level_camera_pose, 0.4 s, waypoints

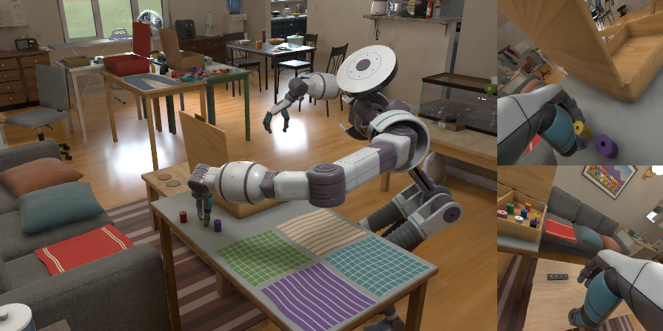R 134 776 2275, 0 100 0, -100 0 -10, 59, tips 21 18 153, 30 97 155, 6 97 155. L -193 878 1524, -1 100 -1, 26 0 -96, 21, tips 21 -36 153, 30 -78 155, 6 -77 154. Base. Camera 915, -1 40 92, 100 3 0
R533694819500600500400500490059t500500500i500500500m500500500 L452720631499600499526500404021t500500500i500500500m500500500 B500500500

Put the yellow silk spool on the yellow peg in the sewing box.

R533694818500600500400500490058i500499500 L452719631499600499526500404006t500497499i500503499
